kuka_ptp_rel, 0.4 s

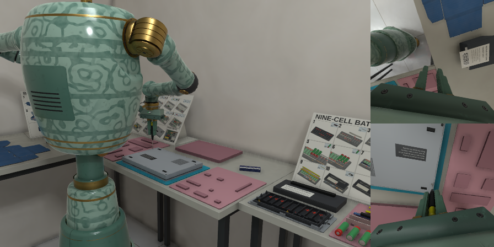R joints 61 7 -86 73 89 -96 94, 439 -2 115, 1 0 -100, -3 100 0, 14. L joints 42 90 -71 131 90 -79 18, 264 387 199, 1 0 -100, 76 64 1, 22. Torso joints 466. Base. Camera -842 -786 506, 88 42 -22, 43 -90 1

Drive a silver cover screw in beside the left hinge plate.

R: PTP_REL {A1 0.56, A2 -0.38, A3 -0.62, A4 -0.62, A5 0.60, A6 0.33, A7 48.85}
R: GRIP(0.4)
